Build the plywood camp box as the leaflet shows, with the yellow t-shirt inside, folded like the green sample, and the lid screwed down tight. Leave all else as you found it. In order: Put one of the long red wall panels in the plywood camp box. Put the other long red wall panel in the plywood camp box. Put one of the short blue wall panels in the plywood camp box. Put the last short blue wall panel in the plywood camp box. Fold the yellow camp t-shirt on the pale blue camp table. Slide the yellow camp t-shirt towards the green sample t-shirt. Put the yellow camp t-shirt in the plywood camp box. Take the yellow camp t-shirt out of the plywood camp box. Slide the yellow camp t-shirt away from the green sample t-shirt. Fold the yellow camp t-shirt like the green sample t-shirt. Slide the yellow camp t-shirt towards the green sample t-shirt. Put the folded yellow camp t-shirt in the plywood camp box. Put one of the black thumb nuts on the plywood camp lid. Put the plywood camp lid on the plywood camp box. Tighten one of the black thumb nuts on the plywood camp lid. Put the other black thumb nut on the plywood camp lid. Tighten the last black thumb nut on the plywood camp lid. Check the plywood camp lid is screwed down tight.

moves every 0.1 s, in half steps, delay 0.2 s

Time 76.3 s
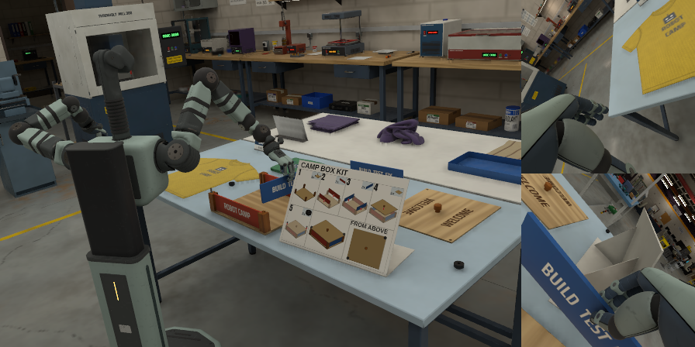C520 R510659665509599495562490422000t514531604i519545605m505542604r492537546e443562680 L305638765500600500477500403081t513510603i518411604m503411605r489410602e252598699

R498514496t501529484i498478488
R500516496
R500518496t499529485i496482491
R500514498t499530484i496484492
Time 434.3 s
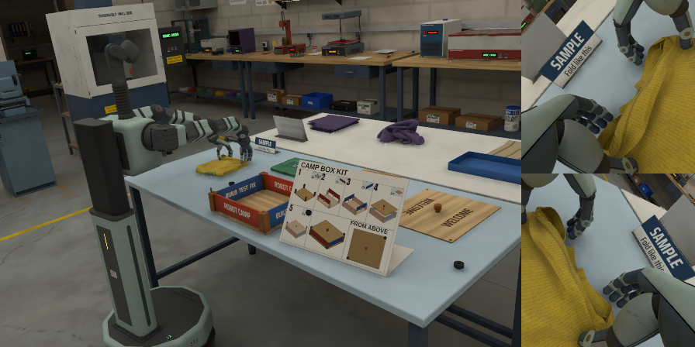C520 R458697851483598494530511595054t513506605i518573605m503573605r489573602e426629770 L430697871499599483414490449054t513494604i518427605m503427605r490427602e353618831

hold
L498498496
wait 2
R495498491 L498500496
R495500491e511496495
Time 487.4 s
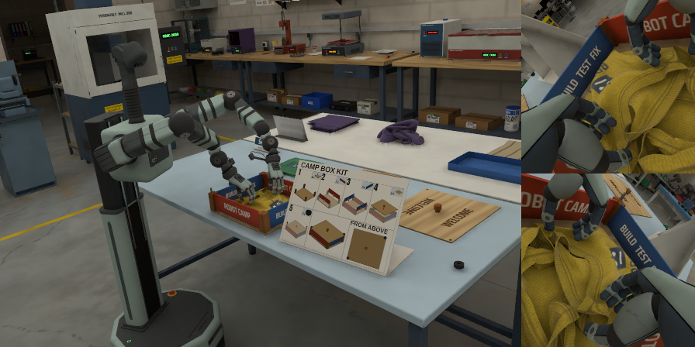C520 R466689694500599516588507452033t513517604i518562605m503562605r490563602e419595656 L494689712484599502466493594032t513483604i518439606m503438605r489438602e456602781

R498516500 L496516500
R498508498 L496508498
hold
hold
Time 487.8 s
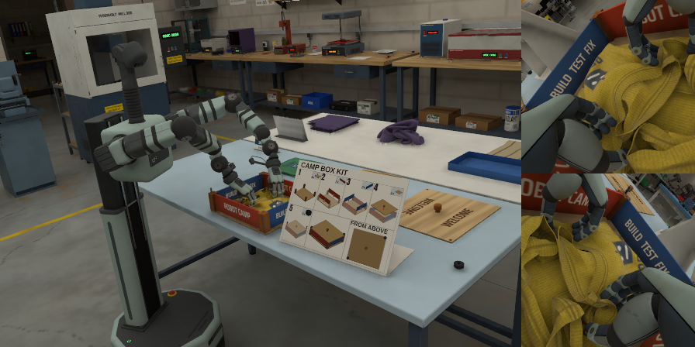C520 R466693694501599515588507452033t513517604i518562605m503562605r490563602e420599657 L493694712484599502466493594032t513483604i518438606m503438605r489438602e456605780

L498498500
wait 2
Lr501500499
hold
R498502498 L498502498i500500499
R498504498 L498504498
R498506500 L496506498r499500501
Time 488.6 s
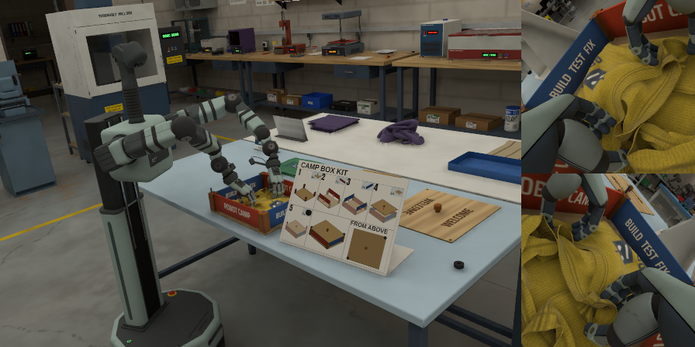C520 R466693694501599515588507452033t513517604i518562605m503562605r490563602e420599657 L493694712484599502466493594032t513483604i518438606m503438605r490438602e457605780

R498506500 L496506500
Lt500497500r499502501
Lt500493499i500503500m500501500r500505500
Lt501489498i500505500m500503500
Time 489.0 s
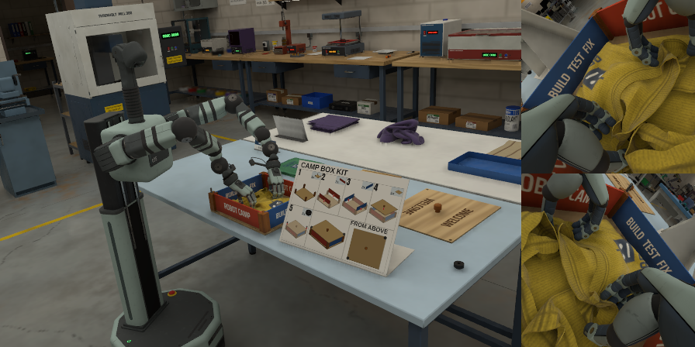C520 R466695694501599515588507452033t513516604i518562605m503562605r490563602e420600657 L493694712485599502466493594032t513483604i518439605m503439605r489438602e457606780

hold
Lt500496500r500503500
Ri500501501m500501501 Lt500500501i500501500m500501500r500503500
R496500500 Lt499502501r500504500
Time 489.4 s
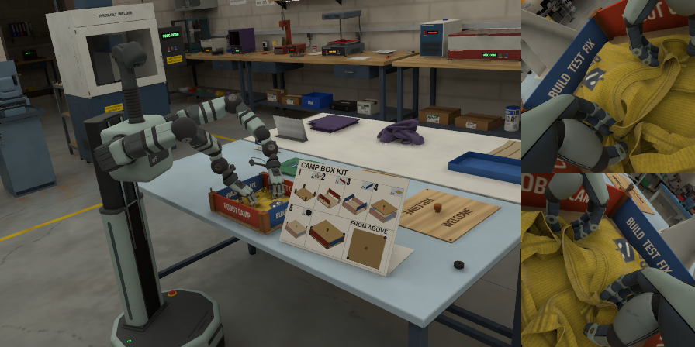C520 R466695694501599515588507452033t513516604i518562605m503562605r490563602e420600657 L493695712485599502466493594019t514474603i518442605m503441605r489442602e457606780

Lm500501500
Lt500502500r500503500
hold
Lm500500501
Ri500500499 Lt500501501i500499501
Lt500501501
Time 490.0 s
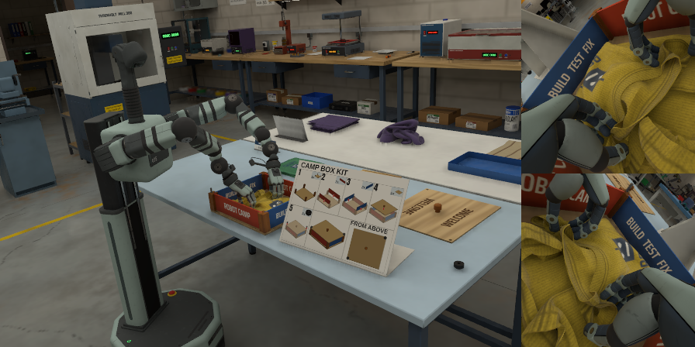C520 R466695694501599515588507452034t513516604i518562605m503563606r490563602e420600657 L493695712485599502466493594022t513477604i518442605m503443605r489446602e457606780

hold
Rm500500499 Li500501500m500501500r500502500
Ri500501500m500499499r500499500 Lt500499500
Rt500503500i500497500m500495500r500496500 L498502500t500495499i500503500m500503500r500502500
R500500498t500505500i500496500r500495500 Lt501489497i500506498m500504499
Rr500495500 L498502498t501483495i500509498m500506499r500502500
R500500498t500504500i500496500m500495500r500494500 Li500508498
R500500498t500504500i500496500m500495500r500494500 L498502498i500506499m500504499r500502500
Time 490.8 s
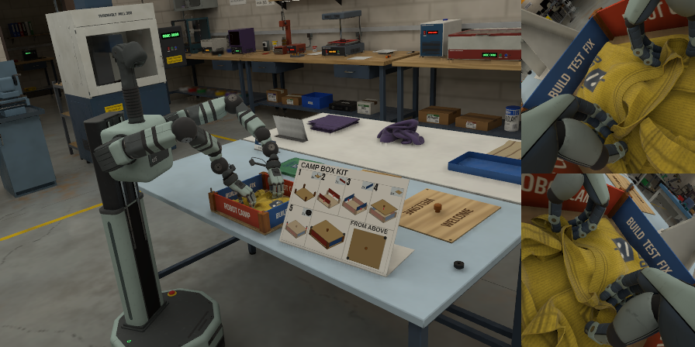C520 R467695694501599515588507452028t513519604i518560605m503559605r490559602e420600657 L494695712485599502466493594012t513471603i518447604m503446604r489448602e457606780

R500500498i500496500m500494500r500494500 L498502498t500494498i499505499m500503500r500503500
R500500498t500504500i500496500m500494500r500494500 L498500498i499506498m500503499
Rt500504500i500496500m500494499r500494500 L498500498t501493497m500503499r500502500
R500500498t500504500i500496500m500494499r500494500 Lt501492497i500506498m500503499r500502500
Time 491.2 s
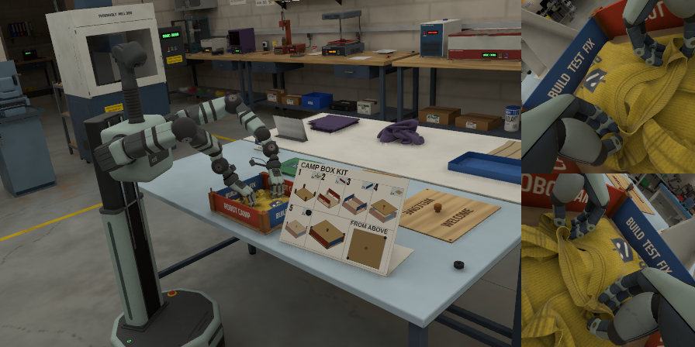C520 R467695693501599515588507452019t513523604i518556605m503554606r490552602e420600657 L494695711485599502466493594002t514464602i517450604m503450604r489451602e457606779

R500500496t500504500i500496500m500495500r500494500 L500500498
Rt500505500i500495500m500495500r500494500 L500500498
Rt500505500i500495500m500495500r500494499 Li500507498m500503499r500501500
R500500498t500505500i500495500m500494500r500494499 L498500498r500501500
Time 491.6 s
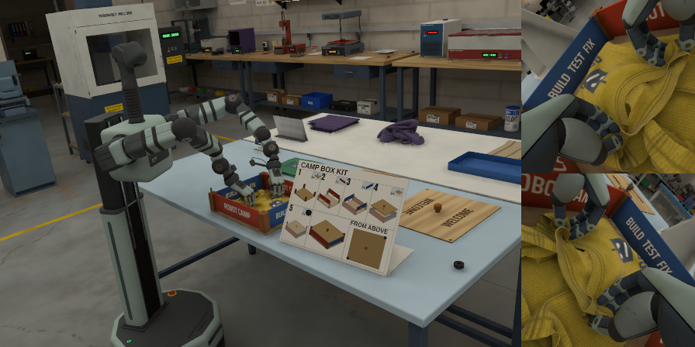C520 R467695693501599515588507452010t513527605i518552605m503547605r490545603e420600657 L494695711484599502466493594001t514464602i518451604m503451604r489453602e457606779

Rt500506500i500494500m500494500 Lt501492497
Rt500507499i500494500m500493499 Lr500501500
Rt500509499i500493499 Lt501491497m500502500
Rt500504499i500492498m500497498 Li499507498r500501500
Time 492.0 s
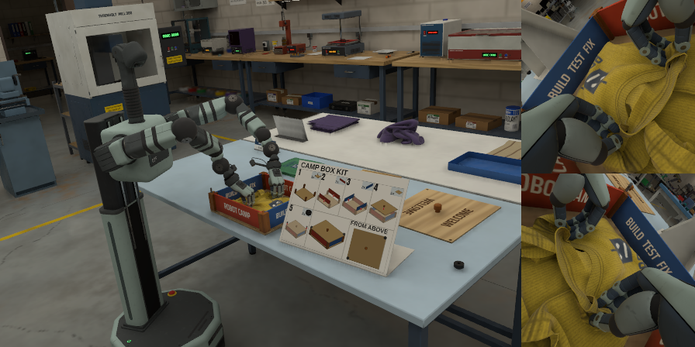C520 R468695693501599515588507452004t512529606i518547606m503544607r490538602e420600657 L494695711484599502466493594000t514464602i518451604m503452603r490453602e457606779

Rt501510497i499495498m501495497
Rt502517494i499492497m501492496 Lt500491496i499508497m500503499r500501500
Rt502523492i498490496m501490496 Lt501490496r500502500
Rt503524491i498490496
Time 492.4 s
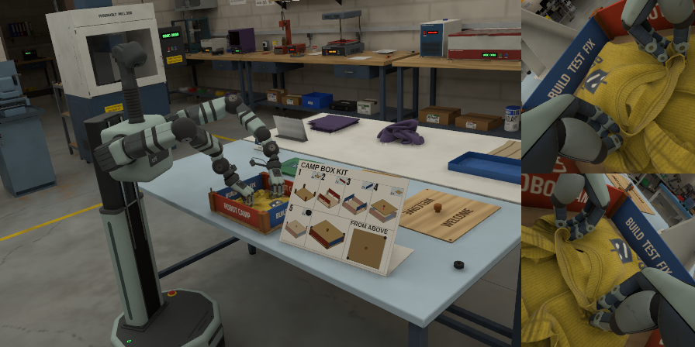C520 R468695693501599515588507452001t512529606i518542605m503543607r490538602e420600657 L494695711484599502466493594000t514464602i518451605m503453604r490454602e457606779

hold
Rt503524491
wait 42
R494496499 L498498502
R492492501 L496494502498498498500
R492486501500500498500i502489495 L495488505
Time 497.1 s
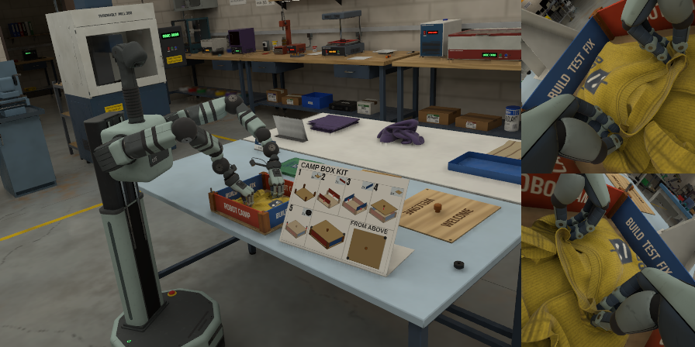C520 R468695693501599516588507452000t510530606i515542605m501542607r490538602e420600657 L494695711484599502466493594000t514464602i517451605m503453604r489456602e457606779

R490482503498500496500 L491482507496498498500i500509497
R488484503498502496500 L489482509496500498500
R485486506500502496500i497491496 L487486512496500498500
R485490506500500496500 L487490512
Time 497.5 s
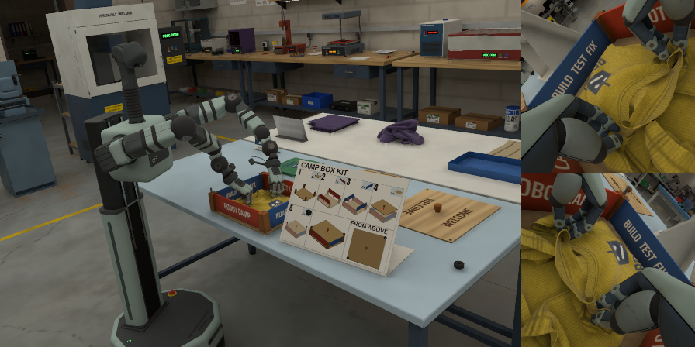C520 R467692693502599515588506452000t512532605i520541605m501542607r490538602e420598657 L493693712485599500465495594000t514463602i518451605m503453604r489456602e456605782

R485494506 L485494512498500498500
R485496506500500498500t503522491i496491496m503491495 L486496514
R485496506 L486496516
R483498508498500498500 L484496514498498500500
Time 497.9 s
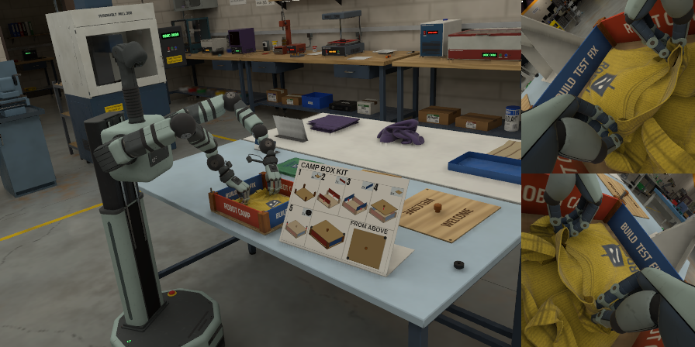C520 R464691695504599514588503452000t512533605i520540605m501542607r490538602e420597658 L491691715486599498465497594000t514463602i518451605m503454604r489456602e454604786

R483498508 L484498514
R483498508500500498500 L484498514498500498500
R485498506 L486498514
R486498504500500498500 L489498509
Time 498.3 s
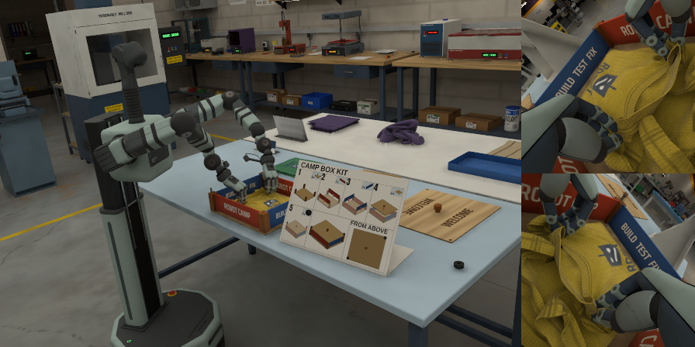C520 R461690696505599513588502452000t512533605i519541605m503543607r490538602e419596661 L488690718486599496464499593000t514463602i518451605m503454604r489456602e452604791

R490498503 L491498507
R494498501 L493498505
hold
hold
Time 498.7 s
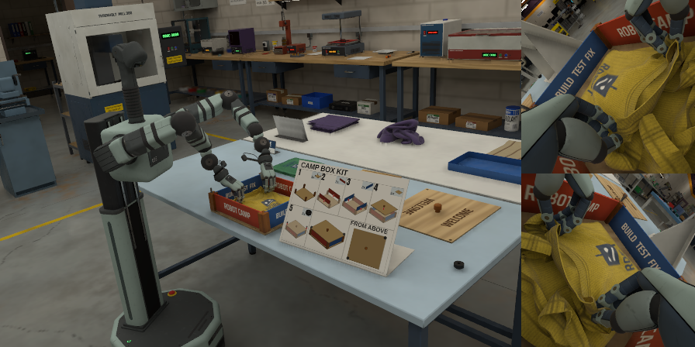C520 R459690698506599513587501452000t512533605i519541605m503543607r490538602e419596662 L486690720487599496464500593000t514463602i518451605m503454604r489456602e451604794

hold
L498498498
hold
hold
R496494498500500498500 L498494498498500500500
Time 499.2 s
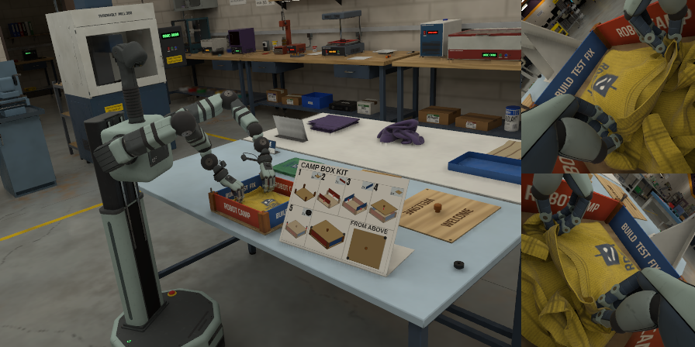C520 R458690698506599513588501452000t512533605i519541605m503543607r490538602e419596662 L486690721487599496464500593000t514463602i518451605m503454604r489456602e451603794

R498490498498502498500 L498490498
R498486498498502496500 L500484498496500498500
R500482498497500494500 L500480498496498498500
R500480498497500494500e498494500 L500478498496498498500
R500480496498502496500e498494498 L498480498496500498500
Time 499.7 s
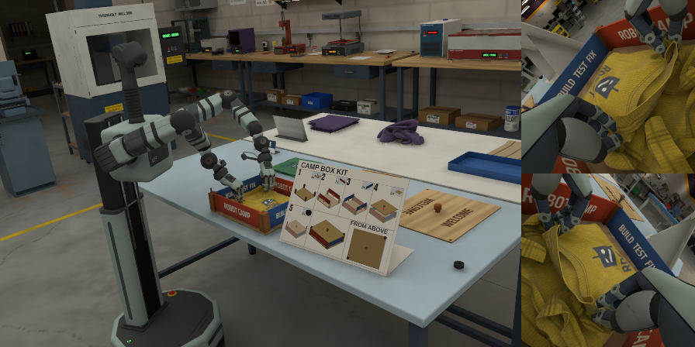C520 R459688697508599512587499451000t512533605i519541605m503543607r490538602e419595663 L486689720487599494464501593000t514463602i518451605m503454604r489456602e450603795

R497480494498502496500e498494500 L498480498496500497500
R498480496497500494500 L500480498496500497500e493504513
R496480500497500494500 L496480502494500499500
R493484505498502496500 L491482507494500499500
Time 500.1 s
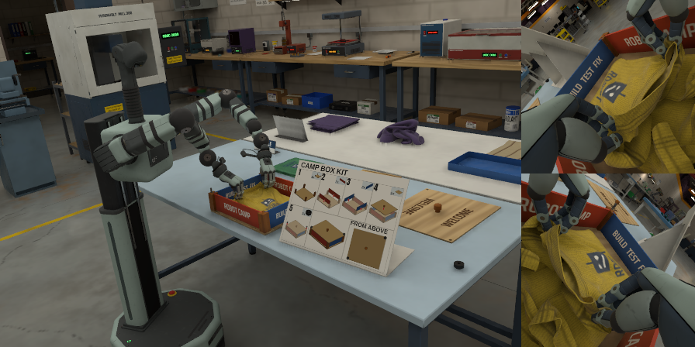C520 R459684697511599509587495450000t512533605i519541605m503543607r490538602e418593663 L486684720489599490464505593000t514463602i518451605m503454604r489456602e448602797

R491486507498502496500 L489484509496498498500
R489490509498500496500 L487490512498498498500
R491492507500500496500 L489494509498500498500
R493496505 L491494507
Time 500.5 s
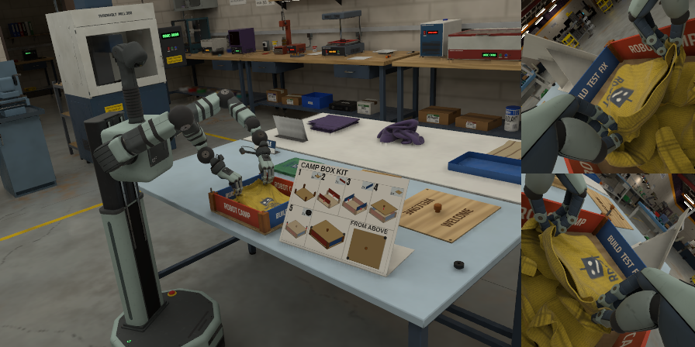C520 R458681698514599507586491450000t512533605i519541605m503543607r490538602e417591666 L485681721490599486463509593000t514463602i518451605m503454604r489456602e446603802

R494498501500500498500 L494496503498500500500
R496498498
hold
hold
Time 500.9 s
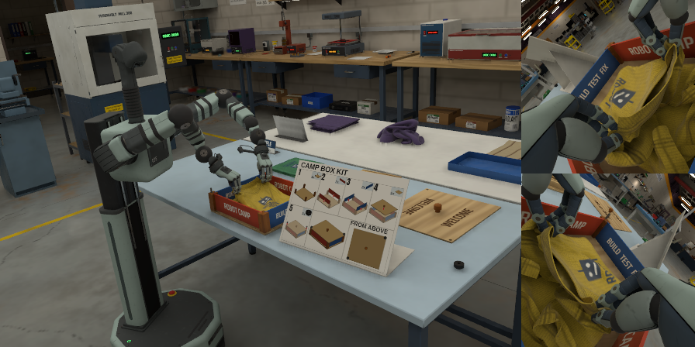C520 R457680699516598507586489450000t512533605i519541605m503543607r490538602e417590668 L484680723491598485463511592000t514463602i518451605m503454604r489456602e444603804

hold
L498498500
hold
L498498502
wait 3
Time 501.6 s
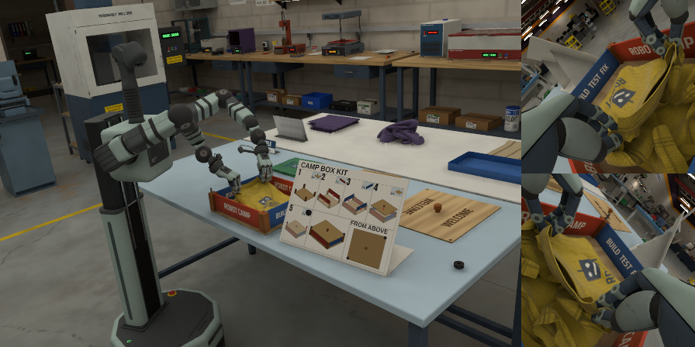C520 R457680699516598507586489450000t512533605i519541605m503543607r490538602e417590668 L484680723490598484463511592000t514463602i518451605m503454604r489456602e444604805

hold
hold
hold
hold
hold
L498498498
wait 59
R496498502500500502500 L494498503502500500500
R493500505500500504500 L491498505504500500500
R491500507502500504500 L487498508506500501500
R489500509505498505500 L485500512508502501500
R487504510505498507500 L485504512508502503500
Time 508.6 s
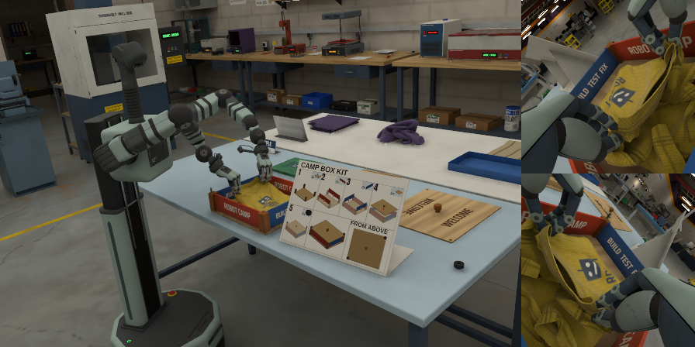C520 R457680699515599507586491450000t512533605i519541605m503543607r490538602e417590668 L484680724490599486463510592000t514463602i518451605m503454604r489456602e444603805

R489508509505498507500 L487508510508502503500
R493512505503500506500 L491512505508502501500
R494516501503500506500 L494514501506500501500
R496518500 L496518498504500502500
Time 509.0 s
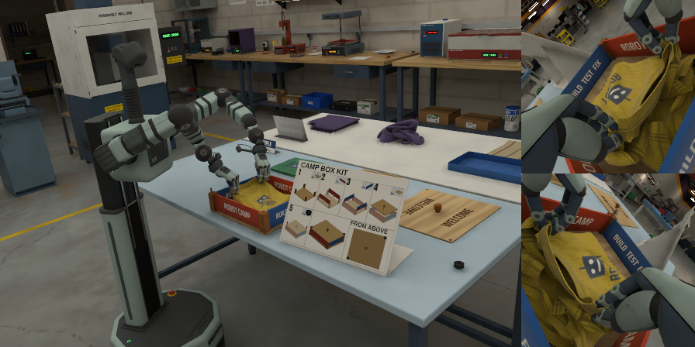C520 R455681702510599510587496451000t512533605i519541605m503543607r490538602e417591667 L481681727488599492464504593000t514463602i518451605m503454604r489456602e443602805

R498518498502500504500 L498518498504500502500
R498520498502498504500 L498518498504500502500
R498518496502498504500 L498518498504500502500
R498518498502500504500 L498518498504502502500
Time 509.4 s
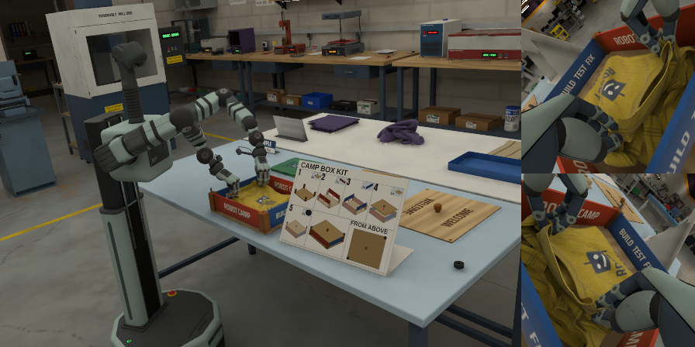C520 R454685702506599512587500451000t512533605i519541605m503543607r490538602e418593666 L481685727487599496464500593000t514463602i518451605m503454604r490456602e445602803

R498518498502500504500 L498516498504502502500
R498514498502500504500 L498514498504500502500
R498508498502500502500 L498510498
L498504498502500500500
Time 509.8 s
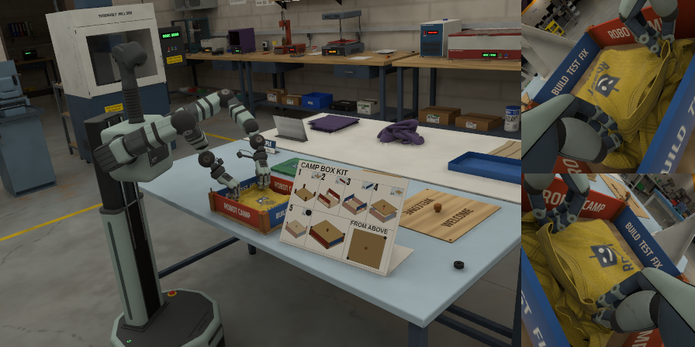C520 R454690702503599514587504451000t512533605i519541605m503543607r490538602e419596665 L481689727486599499465496594000t514463602i518451605m503454604r490456602e447603800

hold
R498500500
hold
Rt503521492
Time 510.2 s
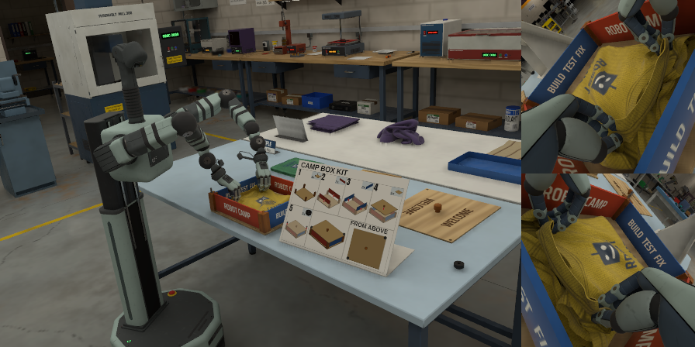C520 R454691702502599514587505451000t512533605i519541605m503543607r490538602e419597664 L481691727485599500465495594000t514463602i518451605m503454604r490456602e448603799

R496498498500500502500t502514495i498496498m501496497r499505501 L498500500502500500500t500497498i499505498m501499500r500497500
R496498500502498504500t501499498i499507500m500507498r499514501 L496500500504500502500t499508501i499498499m500493501r500493500
R496500500505498505500t501489499i499512500m501509497r500517501 L496500500508502503500t499515502i500493500m500489501r500488500
R496500500505498509500t501487500i499516500m501513499r500516501 L496498500510502503500t499516503i500491501r500492500
R496500500505498509500t500488500i498515499m501512499r501508499 L498498500508502503500t500511502i500493501r500492500
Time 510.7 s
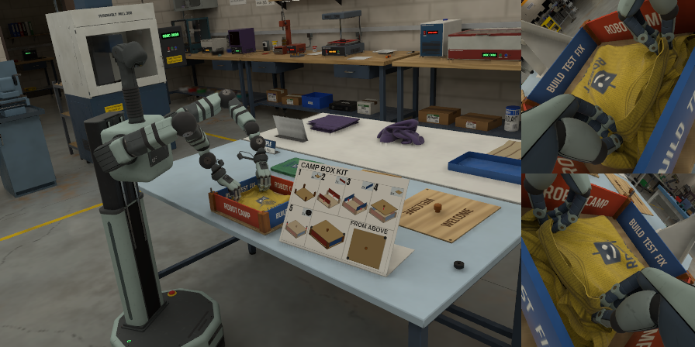C520 R454691702501599515587507452000t512533605i519543605m503545607r489543602e420597664 L481691727485599502465493594000t513464602i518451605m504452604r489453602e448603798

R496500500505498509500t500495500i499507500m500507500r500504499 L496500500509502505500t500504501m500498501r500496500
R494500501505500509500i500501500m500502500 L496500500511500505500t500501500i500499500
R494500501505500509500 L496500500510500503500i500501500
R496500500507498509500 L496500500510502503500i500501500
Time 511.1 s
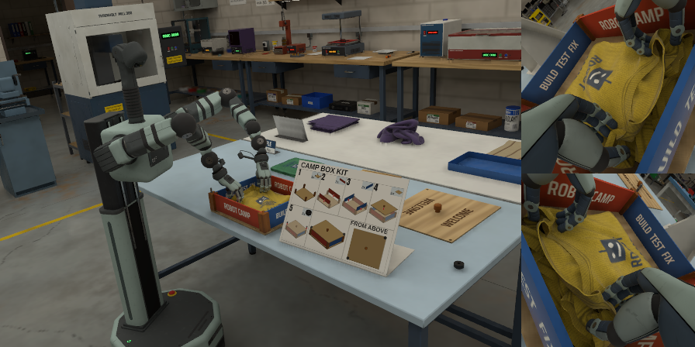C520 R454691703494598519587514454025t513521604i517559605m504558605r489557602e420597660 L480691728482598509467486593024t513479605i518442605m503443605r489443602e450601794

R496500502507498509500m500499500 L496500500510502503500
R496500500505498509500 L498498500510502503500
R496500500505498507500 L498498500508502503500
R496500500505500507500 L496500500506502503500
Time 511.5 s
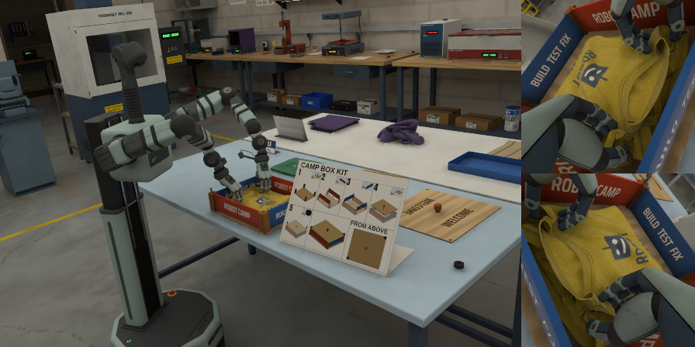C520 R453692703487596523586523455025t513521604i518558605m504558605r489558602e420597657 L480692728480596517468478592024t513479605i518443605m503442606r489442602e451599790

R494500501503500506500 L496500500506502503500
R496500500 L498500500504500502500
hold
hold
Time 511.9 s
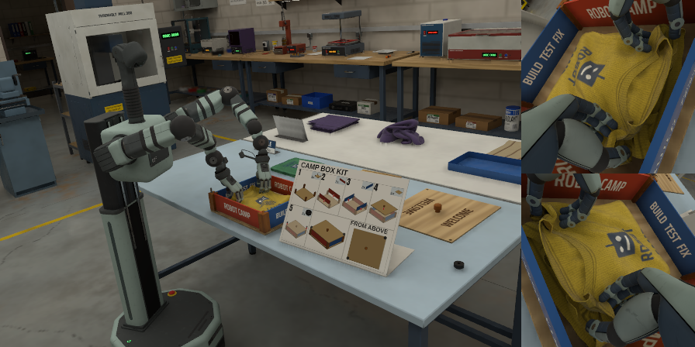C520 R452692704481595526585529457024t513521604i518558605m504558605r489558602e420598655 L480692728477595522470472591024t513479605i518443605m503442606r489442602e452597787

hold
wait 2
R496492500 L496492500
R494484501 L494484501
R492476503500498502500 L494476503
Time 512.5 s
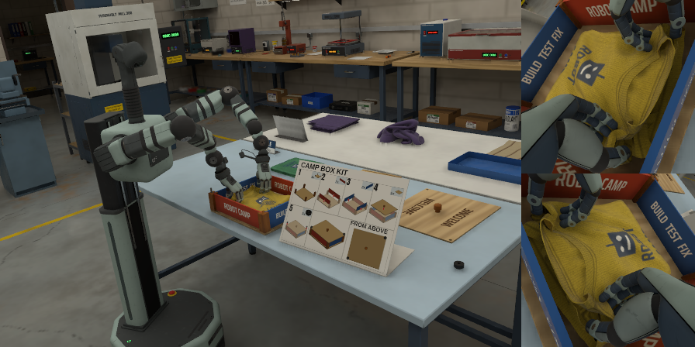C520 R452692704481595526585529457024t513521604i518558605m504558605r489558602e420598655 L480692729477595523470471591024t513479605i518443605m503442606r489442602e452597786

R492472503 L493470505502500500500
R494468503 L494468503
R494468501502500500500 L496468502e495490505
R496468500500500498500 L498468500498500500500e493494509
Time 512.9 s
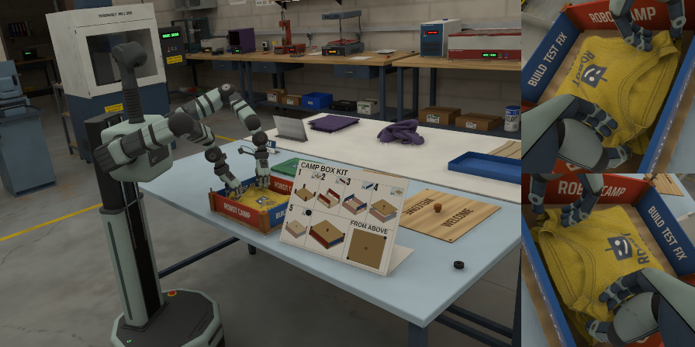C520 R451687705480594526585530457024t513521604i518558605m504557605r489558602e419595655 L479687730477595523470471591024t513479605i518443605m503442606r489442602e451595788

R498468498498500496500 L498466498496500498500e491492511
R498468498497502494500 L500466498494500499500e491494513
R500466496497502492500 L502466496492500497500
R502468496495502491500 L503468496492498497500
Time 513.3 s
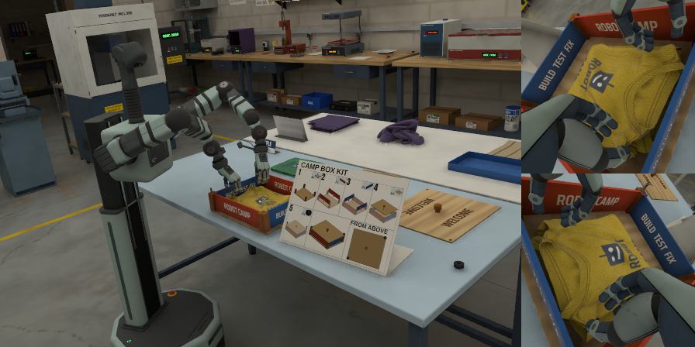C520 R451680705482595525586528457024t513521604i518558605m504557605r489558602e417590654 L479680730478595521470473591024t513479605i518443605m503442606r489442602e449592790

R503468494495500493500e492486503 L503468494494498497500
R501468494495500493500e492486499 L503466494494498497500
R501468494497502492500 L501468494492500497500
R502468496497502492500 L502468496492500497500
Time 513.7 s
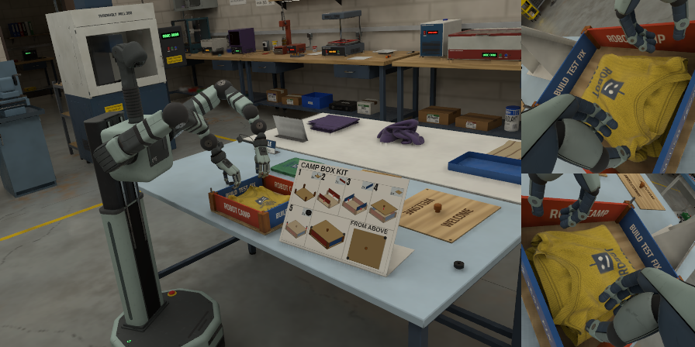C520 R452673704487597522587522455024t513521604i518558605m504557605r489558602e415586655 L480673729480597515468479592024t513479605i518443605m503442606r489442602e446591794

R502468496495502493500 L502468496492498497500
R501468494495500493500 L503468496492498497500
R499470494497500492500 L503470496494498497500
R499474494497502492500 L502474496494500497500
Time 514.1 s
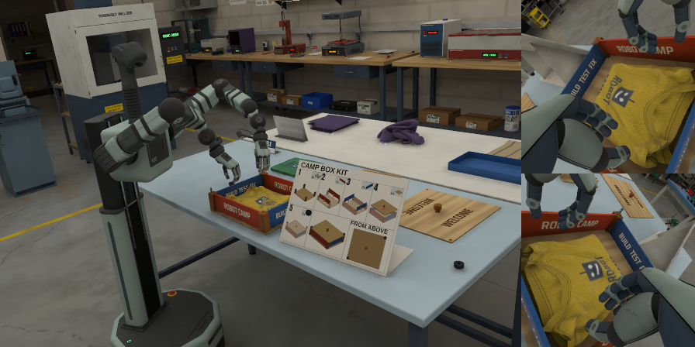C520 R453666703493598519587515454024t513521604i518558605m504557605r489558602e413582656 L481666727482598509467485593024t513479605i518443605m503442606r489442602e444590797

R500482496e491484509 L500480496496500498500
R500490498498500498500
L498496498
hold
